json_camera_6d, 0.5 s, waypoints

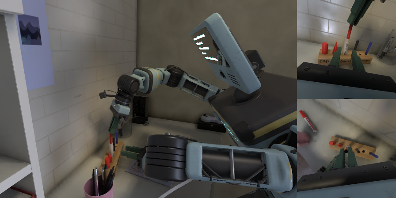R -157 132 740, -35 93 10, -44 -26 86, 10. L -95 222 739, -95 -12 30, 32 -24 91, 30. Base. Camera 496, 3 -96 -27
{"right": {"position": [-0.157, 0.132, 0.740], "rotation": [-0.826, -0.259, -0.500, -0.439, -0.261, 0.860], "gripper": 0.010}, "left": {"position": [-0.095, 0.222, 0.739], "rotation": [0.038, -0.962, -0.269, 0.323, -0.243, 0.915], "gripper": 0.030}, "base": [0.000, 0.000, 0.000]}

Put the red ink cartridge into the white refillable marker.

{"right": {"position": [-0.159, 0.173, 0.753], "rotation": [-0.830, -0.248, -0.499, -0.439, -0.261, 0.860], "gripper": 0.007}, "left": {"position": [-0.096, 0.222, 0.739], "rotation": [0.037, -0.962, -0.269, 0.322, -0.244, 0.915], "gripper": 0.030}, "base": [0.000, 0.000, 0.000]}
